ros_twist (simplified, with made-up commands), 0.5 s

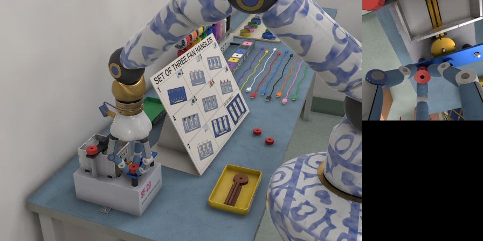R 537 76 131, 0 -1 -100, -75 -66 1, 19, tips 0 -18 146, 15 8 145, -16 8 146. Base. Camera 122 797 714, 33 -81 -49, -92 -38 0

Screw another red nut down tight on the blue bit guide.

twist: {linear: {x: 0.001, y: 0.001, z: 0.006}, angular: {x: 0.00, y: 0.00, z: -0.28}}
gripper: {position: 0.004}
thumb: {thumb_x: 0.000, thumb_y: 0.002, thumb_z: -0.002}
index: {index_x: 0.002, index_y: 0.001, index_z: 0.001}
middle: {middle_x: 0.000, middle_y: 0.000, middle_z: 0.000}
cmd_vel: {linear: {x: 0.000, y: 0.000}, angular: {z: 0.000}}
